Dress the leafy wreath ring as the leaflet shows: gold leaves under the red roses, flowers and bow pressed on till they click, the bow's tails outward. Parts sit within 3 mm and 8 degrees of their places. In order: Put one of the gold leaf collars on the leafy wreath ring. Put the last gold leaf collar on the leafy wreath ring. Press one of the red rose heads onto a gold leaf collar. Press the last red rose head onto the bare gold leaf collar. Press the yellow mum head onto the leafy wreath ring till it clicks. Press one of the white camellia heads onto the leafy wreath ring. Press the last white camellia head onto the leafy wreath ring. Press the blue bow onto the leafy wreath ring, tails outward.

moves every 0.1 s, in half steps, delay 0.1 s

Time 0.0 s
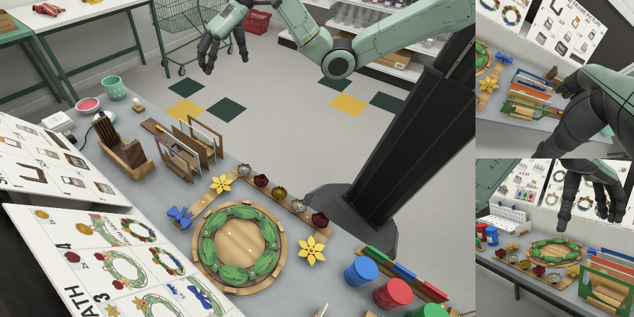C549 R494598432500600500414500449115t519487648i527625649m505626650r484626645e582593431

hold
Rm500498500
Ri497500500m500477498r500488501
Ri495500500m501448482r500451492
Ri493500499m502435455r502429465
Rm502452449r503439437
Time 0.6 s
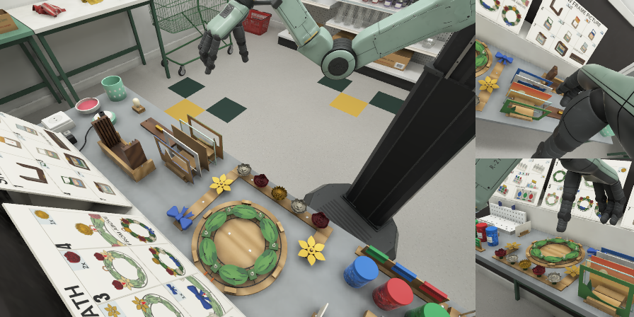C549 R494598432500600500414500449100t519487648i524624649m506587641r483594644e582593431

Rm502478463r503470444
Rm501495485
Rm501498492r500500491
Ri499500500m500500494
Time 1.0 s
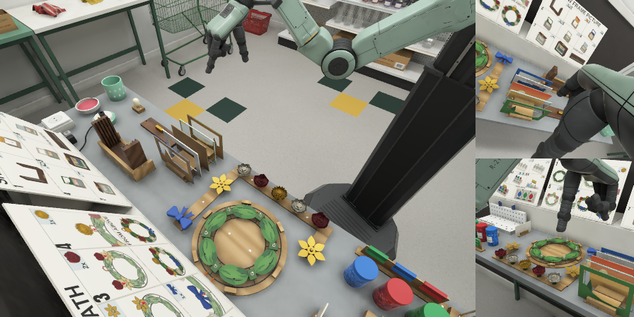C549 R494598432500600500414500449081t520487647i520621650m508553595r486548582e582593431

R503502494t500503501i500497500
R508504483500502500500t500507501i500494500r500500499
R518510462498508500500t500510501i500491500
R530518441496512498500t500511501i500491500
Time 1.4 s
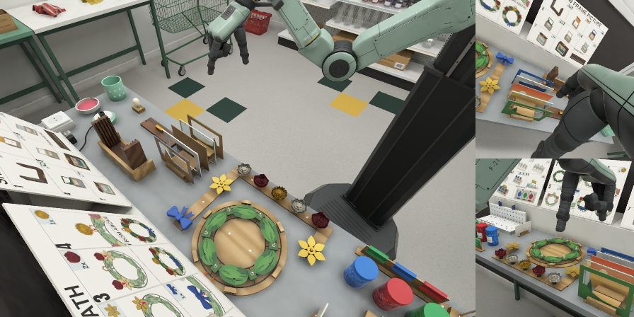C549 R496598429500600500413500450073t520492649i520615650m508553590r486548580e583595430

R538522426496514498500t500510500i500490500
R543524415496514498500t500511500i500489500
R545526411496516498500t500510500i500489500
R545526411496516498500t500510500i500489500
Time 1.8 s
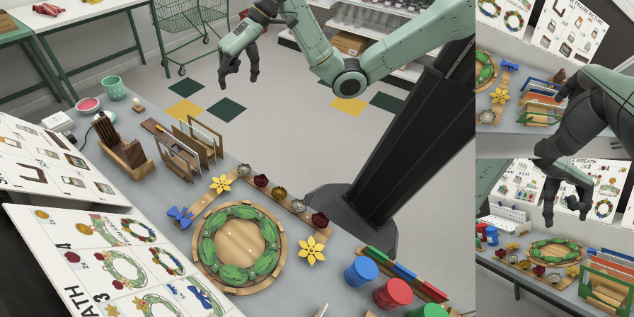C549 R503603415500600497409499458056t520504649i520604650m508553590r486548580e590604421

R545526413494516499500t500510500i500496500
R545526413494518499500t500509500i500495500
R545526411494518499500t500503500i500494500
R545526411494518499500t501516498i502478497m500500497r500501497
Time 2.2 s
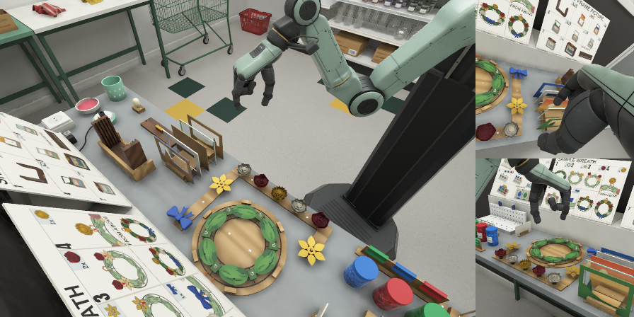C549 R514609393500600493404498473038t520517649i520594650m508553590r486548580e601613410

R545526413494518499500t500500499i500499500m500499500r500500501
R545526413496514498500t500502500i500502500m500500501r500500501
R545526411496512498500t499495501i498511501
R545526411496512498500i499505500
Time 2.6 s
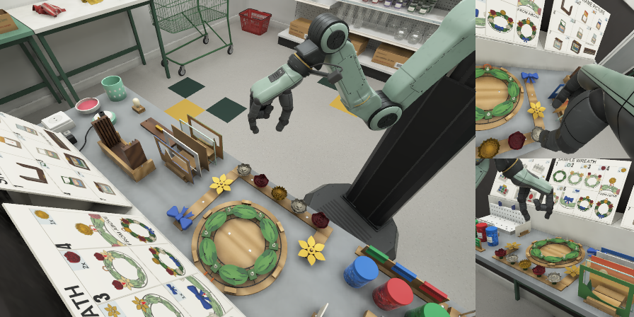C549 R523614375499599489401498484030t520521648i520588650m508552589r486548580e613619401

R545526411496512498500
R545528413496512498500
R545526413496512498500
R545526411496512500500
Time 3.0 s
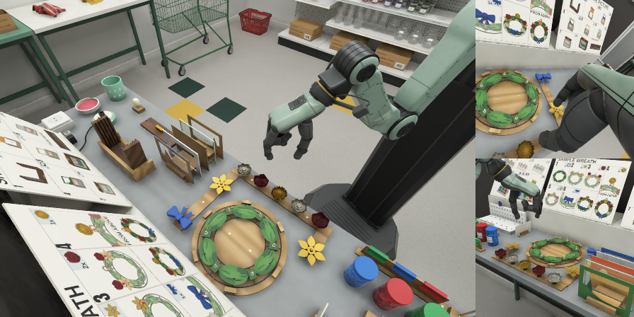C549 R535621353499599486400498495034t519519649i519593650m508553590r486548580e623622394

R545528413496514498500
R545526413494516499500
R545526411494516499500
R545526411494514499500
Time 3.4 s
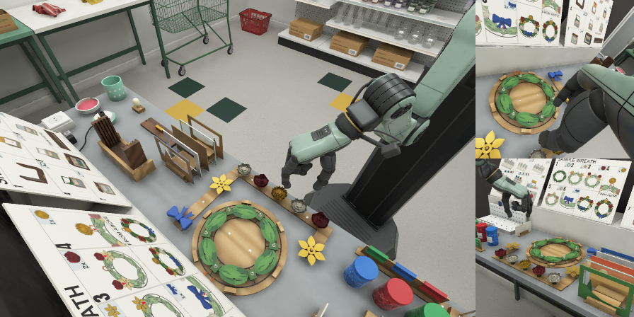C549 R545627333497599483400499507034t519519649i519593650m508553590r486548580e630624388

R542524417496514498500
R540522423496512498500
R530522443496508500500
R515522468498504500500
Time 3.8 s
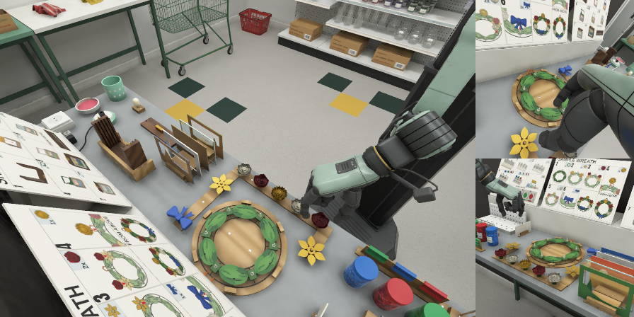C549 R554632316496598480402500517034t519519649i519593650m508553590r486548580e633623382

R507516489498502498500
hold
hold
hold
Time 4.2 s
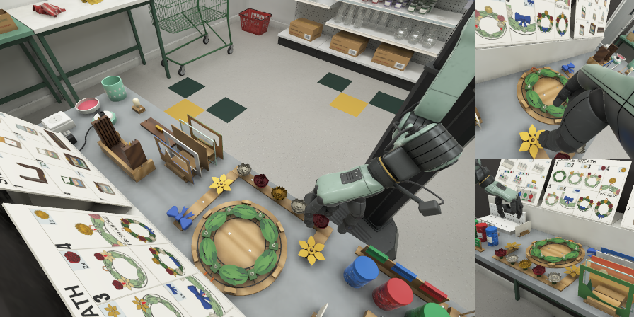C549 R555635313496598480402500519034t519519649i519593650m508553590r486548580e635623381

hold
R500504498
R500514500e500514500
R500530500e500532498
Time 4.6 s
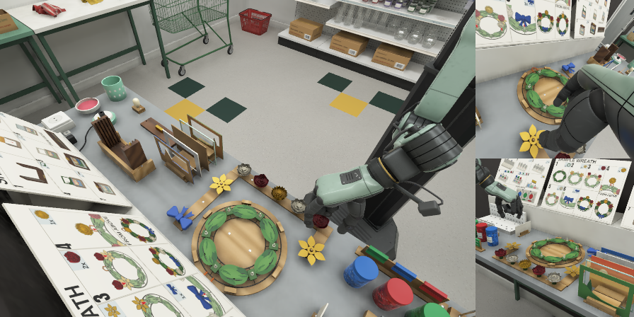C549 R555635313496598479402500519034t519519649i519593650m508553590r486548580e635623381

R500542500e500542500
R500550500e502544504
R500550500e502542504
R500542500e500540500
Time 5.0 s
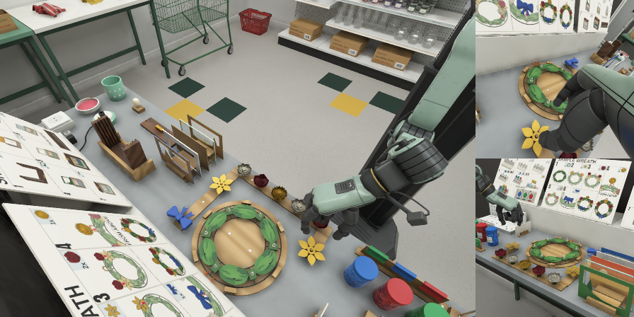C549 R555644313496598479402500519034t519519649i519593650m508553590r486548580e635631382

R500540500e500540500
R500540500e500540500
R500540500e500540500
R500538500e500540500
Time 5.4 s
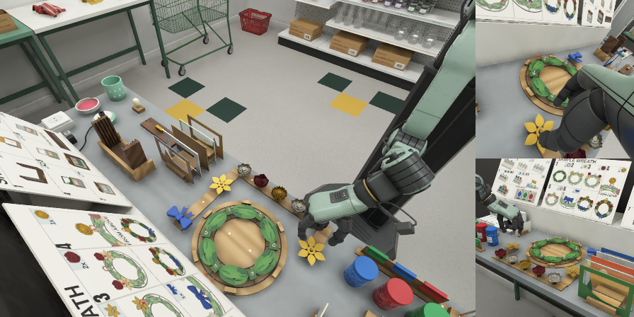C549 R555653313496598479402500519034t519519649i519593650m508553590r486548580e635640382

R500538502e500540500
R500538502e500540500
R500530500e498538496
R500516500e495528494
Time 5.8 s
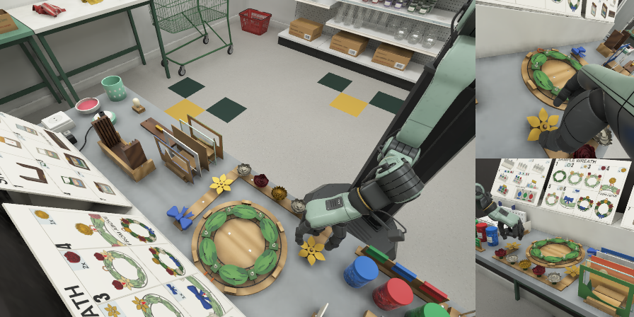C549 R555663313496598479402500519034t519519649i519593650m508553590r486548580e635649382

hold
hold
hold
R500502500
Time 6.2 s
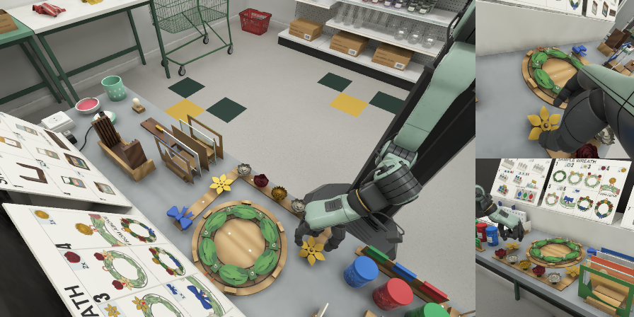C549 R555664313496598479402500519034t519519649i519593650m508553590r486548580e634653381

hold
R500508500
R502522502
R504530502
R502532502
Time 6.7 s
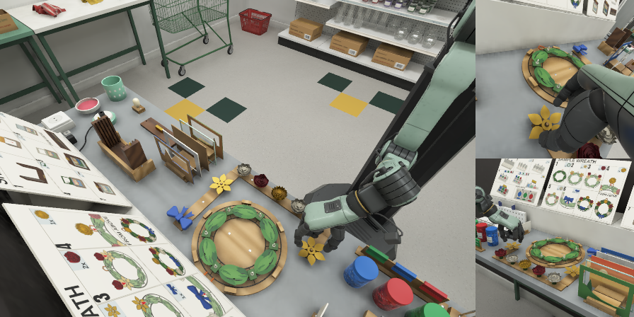C549 R555666313496598479402500519034t519519649i519593650m508553590r486548580e635653382

R500524500t500506500i500497500
R500512500t500509500i500493500
R500504500t500512500i500490500
Rt500502499i500499500
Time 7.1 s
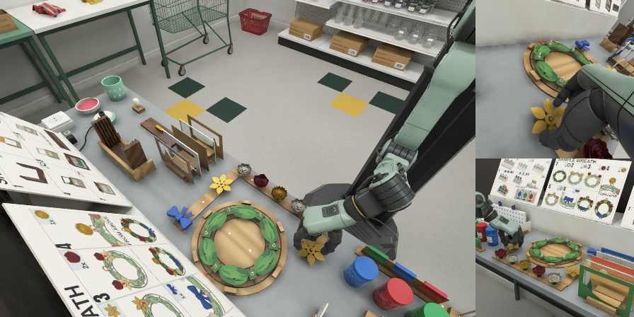C549 R556671313496598480402500519031t519522649i519591650m508553590r486548580e637654384

Rt500506498i501495499m500500498r500500498
R500504500m500500496r500500496
Rt501507499i501492499
Rm500500496r500500496
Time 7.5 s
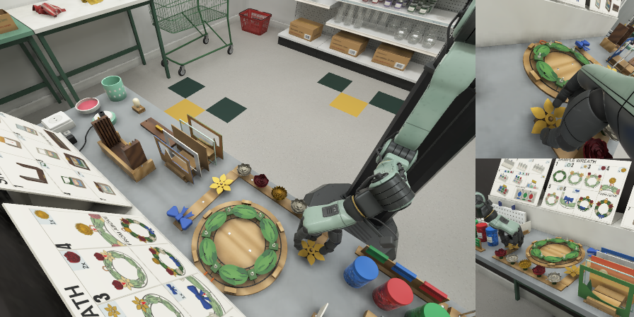C549 R556671313496598479402500519026t520526648i520589650m508553588r486549578e637654384

R500502500t500504500m500500496r500501497
R500500500t500505499r500501497
R502496500t500507499i501493499m500500497r500501497
R502490500t500508499i501491499m500500497r500501497
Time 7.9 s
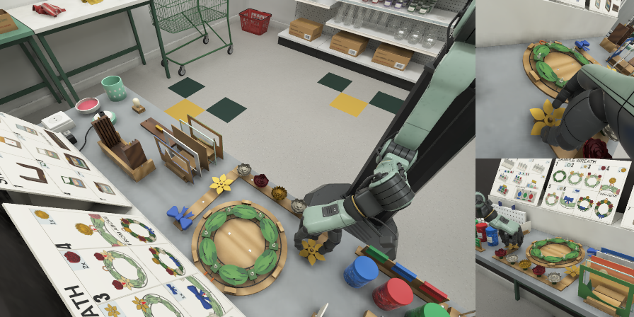C549 R556671313496598479402500519023t520528648i520587650m508553583r486549574e637654384

R500482500t500507499i501493499m500500497r500501497
R494466497t500507499i500492499m500500497r500501497
R483450494t500504499i500496499m500501497r500501497
R460454486t500501500i500499500r500501499
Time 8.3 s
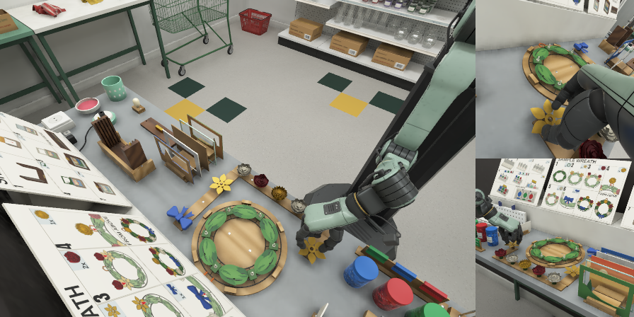C549 R556668313496598479402500519018t520531648i520584650m508553580r486550570e635653382

R431474475m500501500r500500501
R414490469m500500501
R408496467t500502500
R410498467500500502500t500503499i500497499
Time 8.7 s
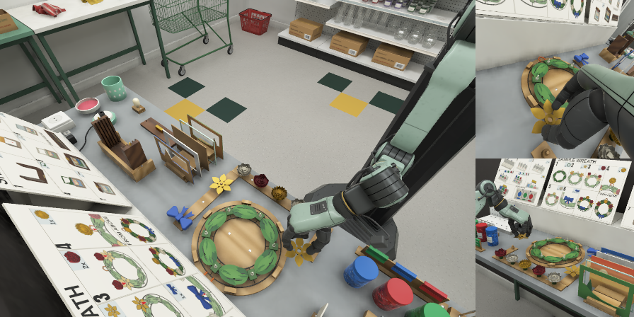C549 R545660309497598480402501519019t520531648i520583650m508554578r486551569e625648373

R410500467t500504499i500496499m500500499r500500499
R412500469t500505499i500495499m500500498
R421502472t501507499i501494499r500501498
R439512478t500508498i501493498
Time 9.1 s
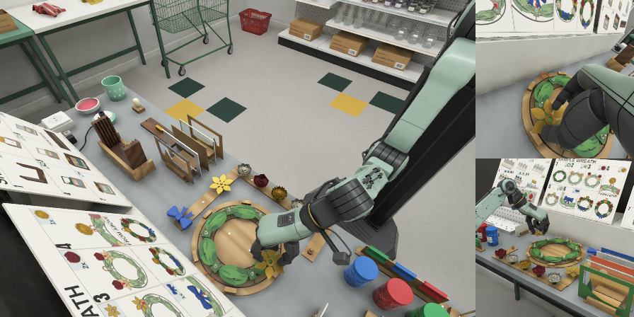C549 R525660302497598480402501519019t520531648i520583649m508553578r486551569e612639365

R465526488
R483534496m500501499
R496530498
R500520500
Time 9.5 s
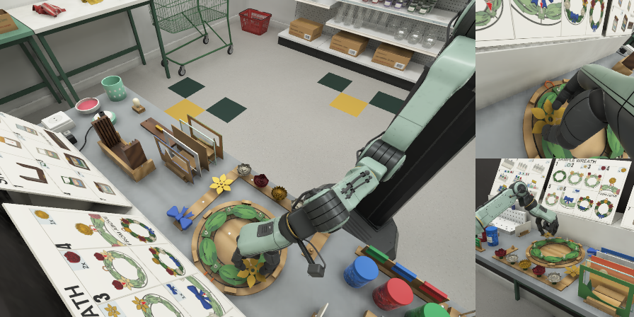C549 R513665298497598480402500519018t520531648i520584649m508554576r486552568e607634363

R500510500
hold
hold
R502504500
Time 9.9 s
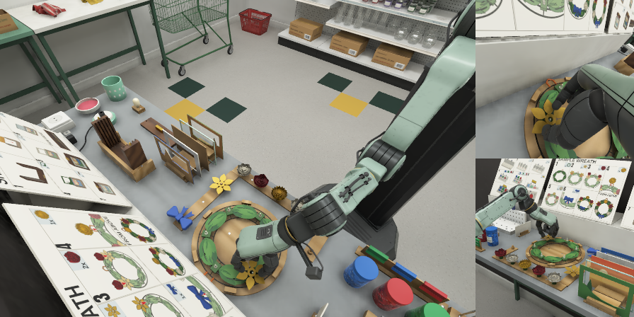C549 R513667297496598480402500519019t520531648i520584649m508554576r486552568e607635363

R504510498
R504510498
R502506500i501493499
R500504500t501503500i501496500m500499503r500499502
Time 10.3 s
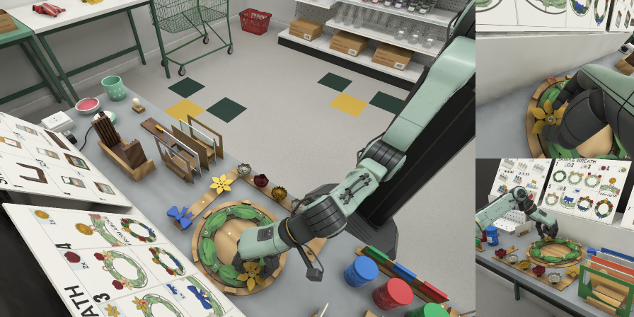C549 R513669297496598480402500519019t520531648i520584649m508554576r486552568e608635364

Rt500495500i500503500m500498509r500499506
Rt500489501i500508501m500500509r500496509
R500498500t499488501i499509501m500498510r500497508
Rt500492501m500500507r500499506
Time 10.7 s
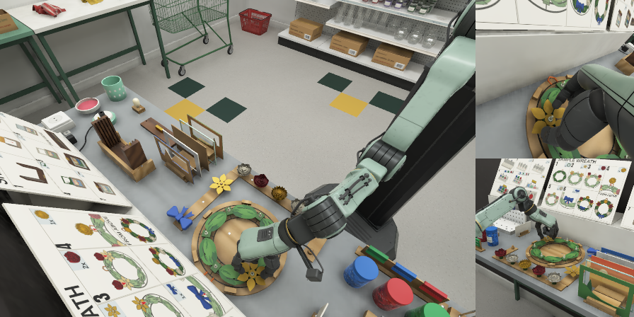C549 R513669297496598480402500519023t520527648i520586649m508553583r486550573e608636364

Rt500497500
Rr500500502
hold
R500498500
R500488500
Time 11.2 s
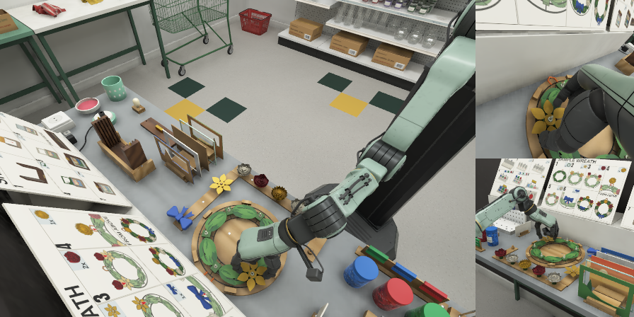C549 R513669297496598480402500519033t519520649i519592650m508553590r487548580e608636364

R498476502
R496458515
R489450533
R480464560
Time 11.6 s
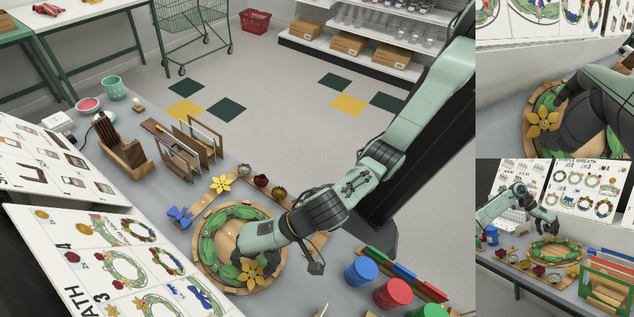C549 R513662299496598480402500519034t519520649i519592650m508553590r487548580e607635364

R475486583
R470498594
R468498594
R470498594502500500500
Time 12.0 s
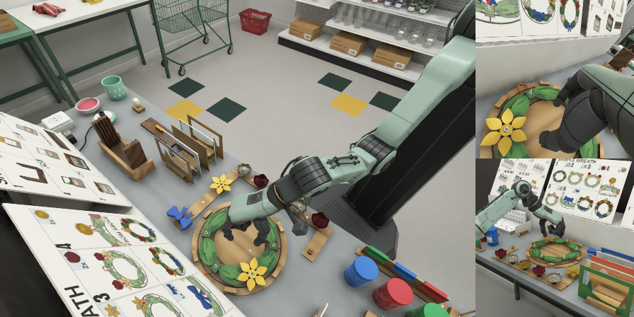C549 R507659317496598480402500519034t519520649i519592650m508553590r487548580e605638371

R470498594
R470500594
R470498594
R470496594502500500500
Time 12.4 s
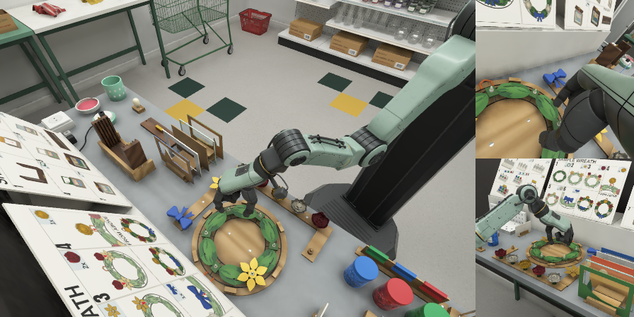C549 R500659338496598480402500519034t519520649i519592650m508553590r487548580e603640381

R472498593
R472498593
R469500592
R474512579
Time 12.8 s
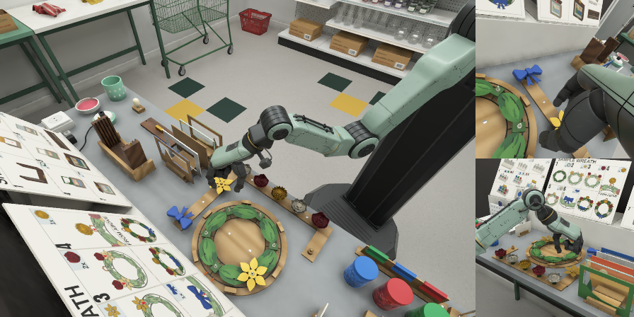C549 R493658359496598481402500518034t519520649i519592650m508553590r487548580e600641390

R480524562
R490530535502500500500
R497526510
R500516502
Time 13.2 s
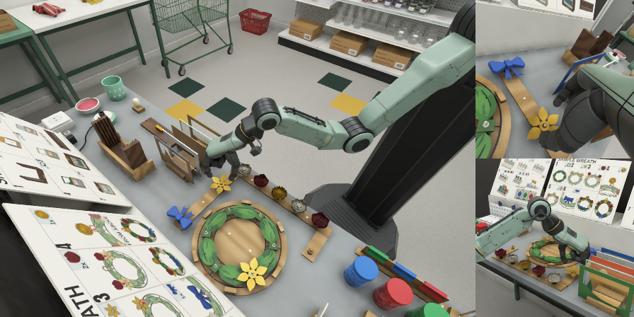C549 R489662370497598481402500518034t519520649i519592650m508553590r487548580e599641396

R500504500
hold
hold
R500512498
R502526498
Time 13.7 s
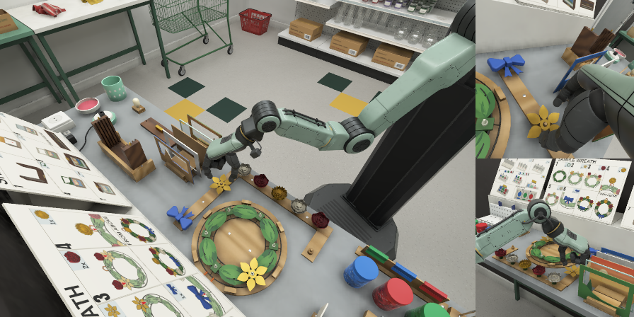C549 R489665370496598482402500518034t519520649i519592650m508553590r487548580e600641396

R502530500
R500526500t500502500i500497500
R500518500t500506500i500494500
R500508500t500509500i500490500
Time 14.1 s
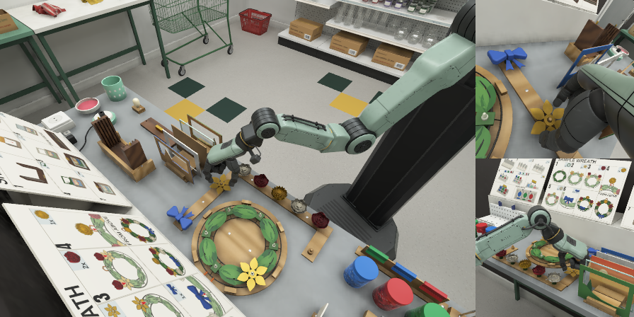C549 R489671370496598482402500518032t519521649i519591650m508553590r487548580e602643396

Rt500511500i501489500
Rt500502499i500496499m500500499
Rt500508499i501489498m500500497r500501497
Rt500509498i501489498m500499496r500500496
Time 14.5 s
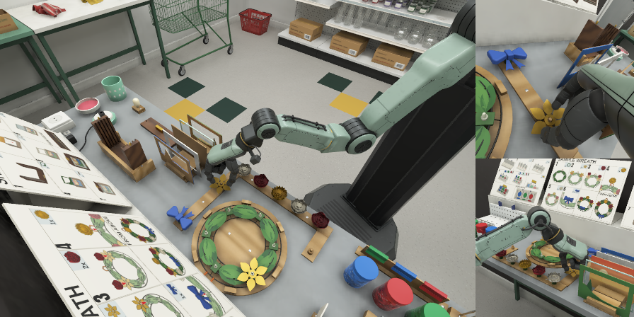C549 R489670370496598481402499518023t519527649i520584650m508553589r487548580e602643396

Rt500510498i501490498m500500496
R502504500500500498500t500510498i501491498m500500496r500500497
R502502500t501510498i502490498m500500496r500500497
R500500500t501511498i502489497m500500496r500500497
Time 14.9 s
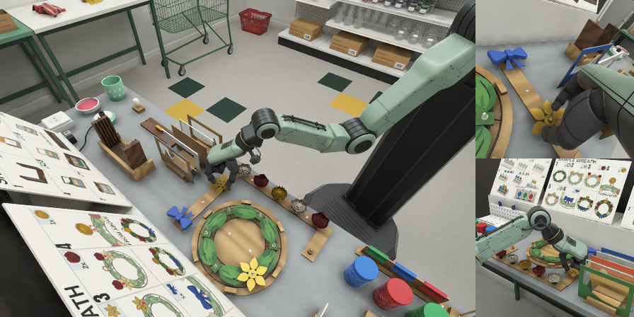C549 R489670370496598481402500518019t520529648i520582650m508553585r487548576e602643396

R500494500m500500496r500501497
R500482500m500500496r500501497
R500470496
R495456476i501489498m500500497r500501497
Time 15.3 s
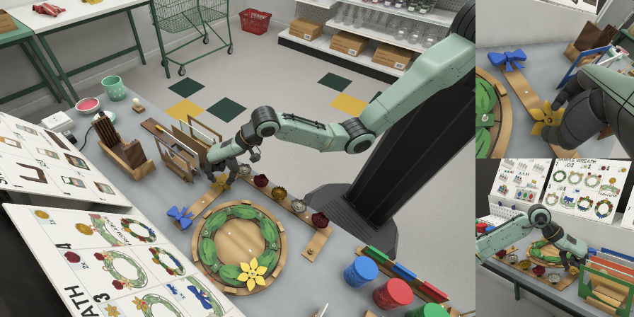C549 R489668370497598481402500518019t520529648i521581650m508552579r486549571e601642396

R489452451
R484468421m500501498r500501497
R479490400
R478498392
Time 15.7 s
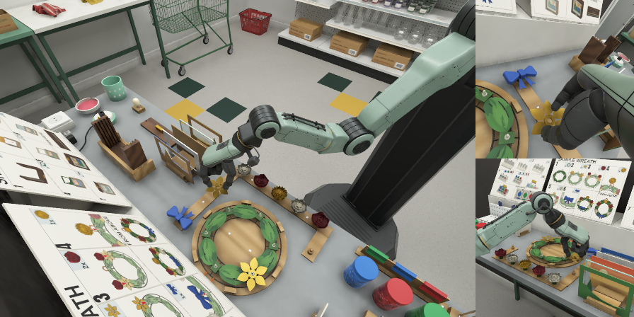C549 R487660360497598481402500518018t520529648i520581650m508553577r486550569e596638391

R477498394
R479500398
R480502404
R484516429
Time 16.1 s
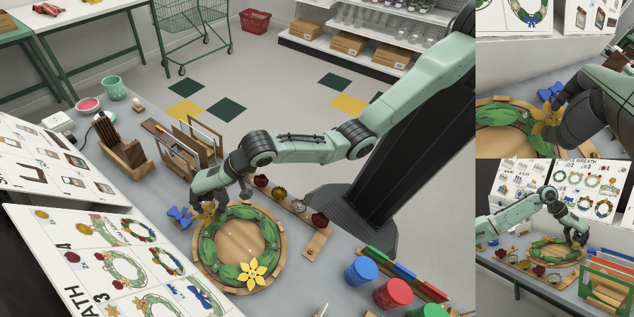C549 R482660334497598482402501518019t520529648i520581650m508553576r486551567e590630379

R492528459
R498534482
R500528496
R500518502
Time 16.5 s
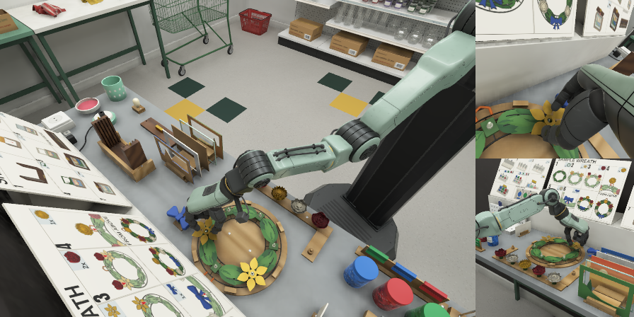C549 R480666325497598482402501518019t520529648i520581650m508553576r486551567e588625373

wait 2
R500500500
hold
R498502500
R496506500
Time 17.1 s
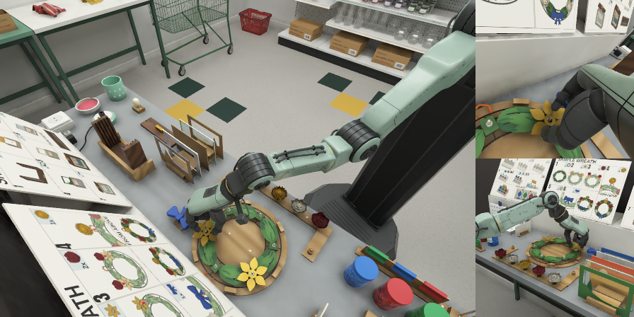C549 R480668326497598481402500518019t520529648i520581650m508553576r486551567e589626373

R496506500
R498506500m500501499r500501500
R500504500t501506499i501495499m500500502r500500503
Rt500497500i500504500m500498508r500499506
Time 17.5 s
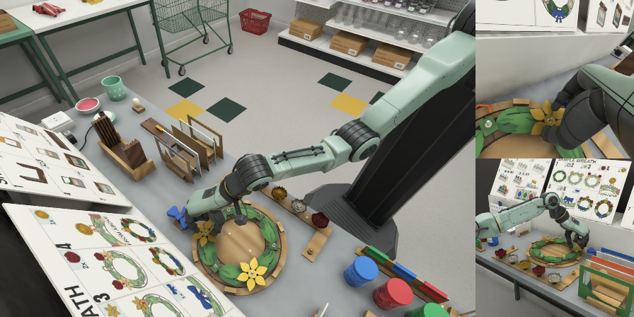C549 R480669326497598481402500518019t520529648i520581650m508554576r486551567e588625373

Rt500491500i499510500m500499509r500500509
R500498500t500490500i499512500m500500507r500499507
Rm500501507r500499506
Ri500503500r500498504
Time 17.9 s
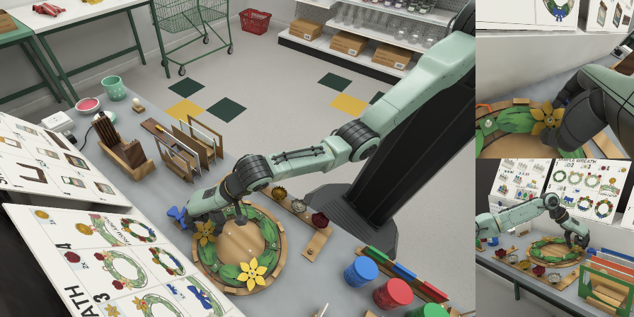C549 R480669326497598481402500518029t520523648i520589650m508553585r486550576e588626373

Rt500499500
hold
R500498500
R500486500
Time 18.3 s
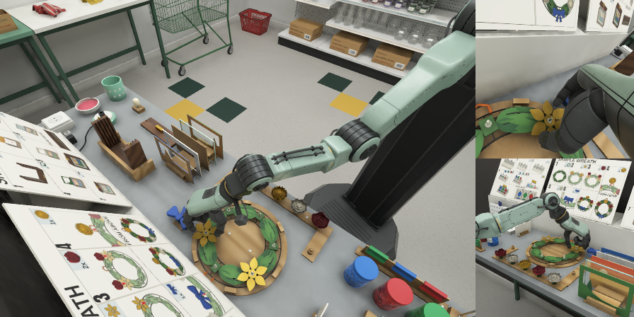C549 R480669326497598481402500518034t520520648i520593650m508553590r487548580e588625373

R502472502
R511452513
R525440528
R541452546
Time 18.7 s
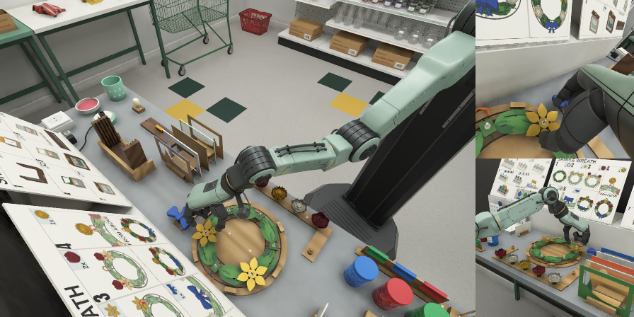C549 R481661327496598481402500518034t520520648i520593650m508553590r486548580e589626374

R550474557
R541490548
R525496530
R512500515
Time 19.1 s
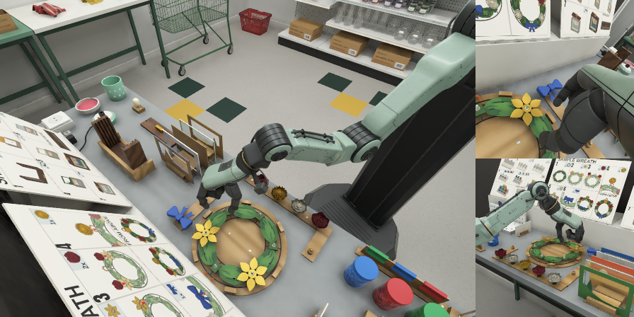C549 R490655337496598481402499518034t520520648i520593650m508553590r487548580e595634380

R502500504
hold
hold
hold
Rt500497501i501505501m499499505
